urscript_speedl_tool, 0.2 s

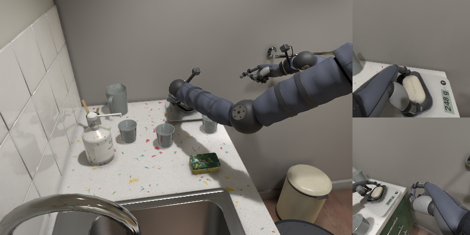R 316 501 979, -68 71 -21, -29 1 96, 0, tips 33 78 95, 29 110 121, 5 40 64, -10 38 59, -22 38 55. L 42 588 973, 46 82 34, 60 0 -80, 80, tips 15 0 124, 23 -95 126, 7 -96 125, -10 -43 56, -22 -42 50. Camera 638, 0 57 82, 100 1 0

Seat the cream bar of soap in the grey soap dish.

speedl(in_tool([0.000, 0.000, 0.000, 0.00, 0.00, 0.00]), a=5) # right
rq_move(255) # right
set_thumb([0.000, 0.000, 0.000]) # right
set_index([0.000, 0.000, 0.000]) # right
set_middle([0.000, 0.000, 0.000]) # right
set_ring([0.000, 0.000, 0.000]) # right
set_little([0.000, 0.000, 0.000]) # right
speedl(in_tool([0.004, 0.004, -0.006, 0.00, 0.00, 0.00]), a=5) # left
rq_move(38) # left
set_thumb([0.000, 0.062, -0.001]) # left
set_index([0.003, -0.036, -0.003]) # left
set_middle([-0.001, -0.033, 0.000]) # left
set_ring([0.000, 0.000, 0.000]) # left
set_little([0.000, 0.000, 0.000]) # left
